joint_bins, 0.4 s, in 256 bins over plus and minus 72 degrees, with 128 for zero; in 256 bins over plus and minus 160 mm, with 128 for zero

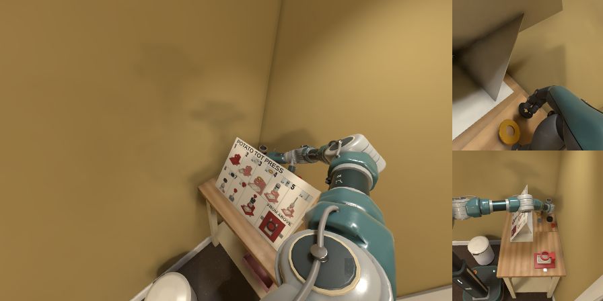R joints 59 82 -115 49 24 47 66, 411 -643 72, 25 8 -96, 94 22 26, 60, tips 15 9 124, 23 84 125, 6 84 125, -10 40 66, -21 39 59. Torso joints 781. Base. Camera 114 -65 712, 57 -52 -64, -68 -73 0

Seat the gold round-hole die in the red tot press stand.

141 119 117 124 94 118 159 160 128 128 128 128 128 128 128 128 128 128 128 128 128 128 128 128 128 128 128
